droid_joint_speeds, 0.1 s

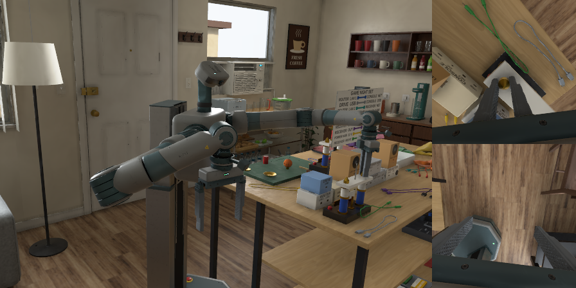R joints 111 104 -83 131 104 -114 68, 285 -545 233, 0 0 -100, -63 -78 0, 128. L joints 95 26 -86 60 -89 98 -125, 764 238 192, 0 0 -100, 35 -94 0, 23. Torso joints 656. Base. Camera 535 -1494 712, -26 93 -24, 96 28 3

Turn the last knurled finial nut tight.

[0.00, 0.00, 0.00, 0.00, 0.00, 0.00, 0.00, 0.00, -0.01, 0.00, 0.01, 0.00, -0.01, 0.01, -1.89, 0.90, 0.000, 0.000, 0.000, 0.00]
